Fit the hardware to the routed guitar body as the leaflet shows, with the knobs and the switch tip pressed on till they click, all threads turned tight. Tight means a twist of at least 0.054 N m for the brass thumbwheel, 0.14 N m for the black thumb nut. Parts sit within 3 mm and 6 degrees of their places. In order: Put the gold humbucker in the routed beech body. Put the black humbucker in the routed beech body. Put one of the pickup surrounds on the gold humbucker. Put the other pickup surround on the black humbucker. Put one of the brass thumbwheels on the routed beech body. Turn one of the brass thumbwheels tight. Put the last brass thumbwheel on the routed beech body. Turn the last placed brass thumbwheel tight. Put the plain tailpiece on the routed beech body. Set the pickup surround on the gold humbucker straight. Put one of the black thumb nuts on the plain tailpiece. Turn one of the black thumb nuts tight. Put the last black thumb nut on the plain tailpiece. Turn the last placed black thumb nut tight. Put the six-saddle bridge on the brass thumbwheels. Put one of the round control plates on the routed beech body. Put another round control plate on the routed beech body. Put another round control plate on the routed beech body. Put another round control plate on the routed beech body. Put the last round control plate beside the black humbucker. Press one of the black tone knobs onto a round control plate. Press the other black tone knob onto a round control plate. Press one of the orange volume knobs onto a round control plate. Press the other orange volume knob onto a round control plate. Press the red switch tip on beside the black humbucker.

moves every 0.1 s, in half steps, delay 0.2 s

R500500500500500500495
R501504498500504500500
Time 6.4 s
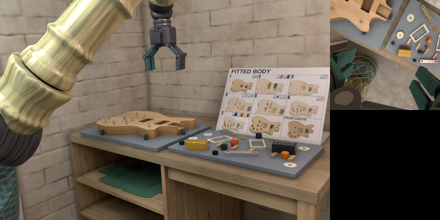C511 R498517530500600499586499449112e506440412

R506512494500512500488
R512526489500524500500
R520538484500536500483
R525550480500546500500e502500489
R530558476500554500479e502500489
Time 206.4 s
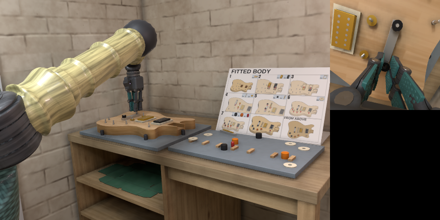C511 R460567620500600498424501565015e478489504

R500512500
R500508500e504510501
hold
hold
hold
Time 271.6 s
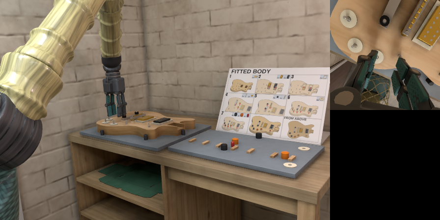C511 R447562581501600500587499451041e464441478

R592498450500498500500
R592498450
R595500450e556500451
R593500449500498500500e557504449
R592500450e551504447
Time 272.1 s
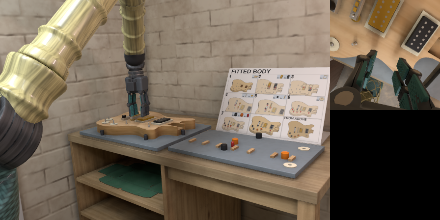C511 R474562567500600500588500453044e480440464

R592498450498498499500e547506450
R592498450498498499500e547508450
R592500450e546510449
R593500449500498500500e543512449
R593500449500498500503e541512448
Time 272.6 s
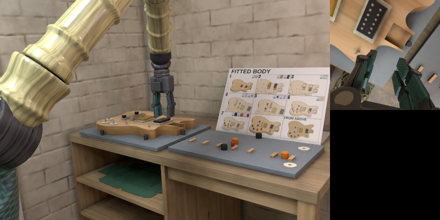C511 R500562554500600500589500454044e495442449

R592500450e540514450
R594500452499498497500e539516451
R594498452e536518452
R592498450e535518454
R592498450500498500500e534520455
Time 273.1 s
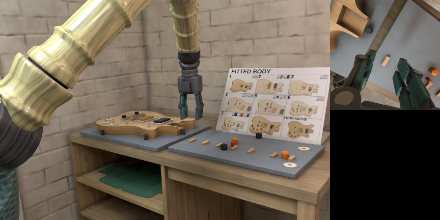C511 R526562540500600500590500456047e506447435

R591500449e533522457
R592502450e531524460
R592500450499498497500e530524462
R592500450e529526464
R591498452e526528467
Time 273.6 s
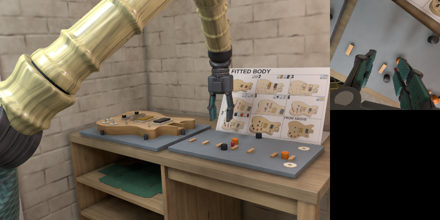C511 R552562526500600500590500457047e516453422

R592500450500498500500
R592500450
R591498449
R592498450499498497500e524532478
R592500450e525536480
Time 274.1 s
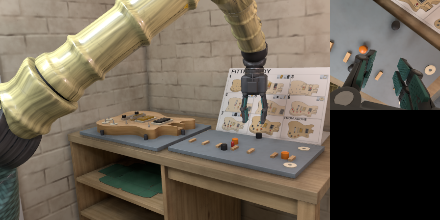C511 R578562512499600500591501459047e523462414

R589506451500498500500e522536488
R581516457e520536494
R566526465e520536499
R548538474e518534502
R532546485499498497500e514530504
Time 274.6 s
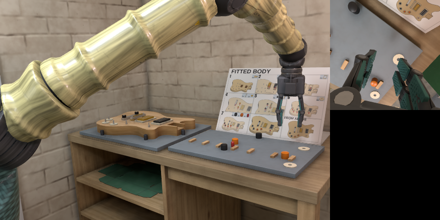C511 R603565500499600500592501460047e530472411

R514540493e508520505
R504528498e505512503
R498514499e503506502
R497502501e501502498
hold
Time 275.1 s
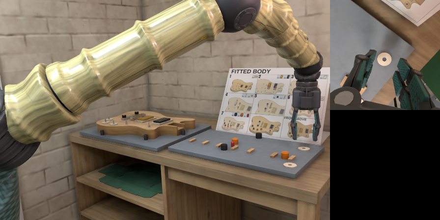C511 R609575496500600500592500461047e532478412

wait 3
R497498501
hold
R497496501
hold
R497498501
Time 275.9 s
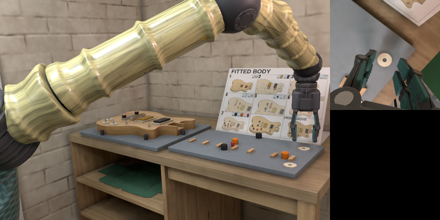C511 R609575496500600500592500461047e532477412

hold
R497506501
R497516501
R498526499
R500530500
R499526502
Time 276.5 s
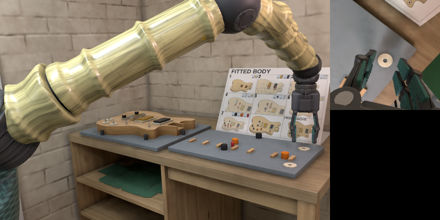C511 R608577496500600500592500461047e532479412

R497520501
R497512501
hold
hold
R500502500500502500460
